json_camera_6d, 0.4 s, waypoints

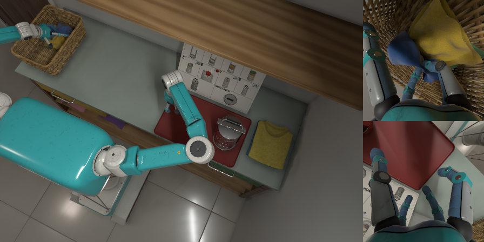R -32 -83 1246, 1 34 94, -82 -53 20, 80, tips 0 -88 115, 44 0 123, 0 5 122, -45 0 123. L -709 -497 1521, 26 -28 93, -18 93 33, 2, tips 0 6 122, 96 0 109, 0 -9 123, -88 0 115. Base. Camera 1330, 0 -34 -94
{"right": {"position": [-0.032, -0.083, 1.246], "rotation": [-0.568, 0.776, -0.274, -0.823, -0.532, 0.200], "gripper": 0.080, "thumb": [0.000, -0.088, 0.115], "index": [0.044, 0.000, 0.123], "middle": [0.000, 0.005, 0.122], "ring": [-0.045, 0.000, 0.123]}, "left": {"position": [-0.709, -0.497, 1.521], "rotation": [0.949, 0.253, -0.187, -0.182, 0.927, 0.329], "gripper": 0.002, "thumb": [0.000, 0.006, 0.122], "index": [0.096, 0.000, 0.109], "middle": [0.000, -0.009, 0.123], "ring": [-0.088, 0.000, 0.115]}, "base": [0.000, 0.000, 0.000]}

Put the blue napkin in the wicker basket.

{"right": {"position": [-0.032, -0.083, 1.246], "rotation": [-0.568, 0.776, -0.274, -0.823, -0.532, 0.200], "gripper": 0.079, "thumb": [0.000, -0.087, 0.116], "index": [0.045, 0.000, 0.124], "middle": [0.000, 0.005, 0.122], "ring": [-0.045, 0.000, 0.124]}, "left": {"position": [-0.713, -0.483, 1.525], "rotation": [0.947, 0.254, -0.196, -0.169, 0.915, 0.367], "gripper": 0.000, "thumb": [0.000, 0.002, 0.120], "index": [0.096, 0.000, 0.109], "middle": [0.000, -0.002, 0.120], "ring": [-0.090, 0.000, 0.114]}, "base": [0.000, 0.000, 0.000]}
